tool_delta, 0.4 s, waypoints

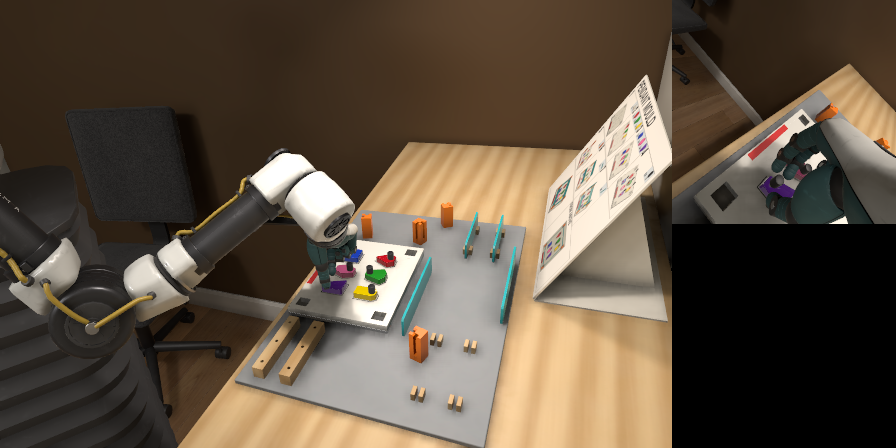R -69 499 711, -4 100 5, 5 -5 100, 20, tips 15 29 124, 23 64 125, 6 64 125, -10 40 65, -21 39 59. Base. Camera 559, -5 49 87, 99 10 0

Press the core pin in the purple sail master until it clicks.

R502506483500500500501t500501500i500500500m500500500r500500500l500500501 B500500500
